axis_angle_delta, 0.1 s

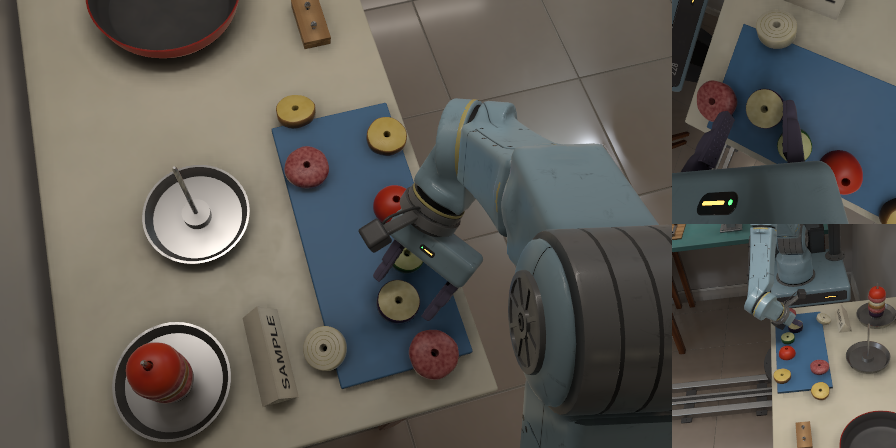R 489 -13 58, -36 54 -77, 83 56 0, 61. Camera 301 118 778, 34 -12 -93, -27 -96 2

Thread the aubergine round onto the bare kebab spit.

position: -0.2 0.3 0.1; rotation: 0.00 0.00 1.00 8.9
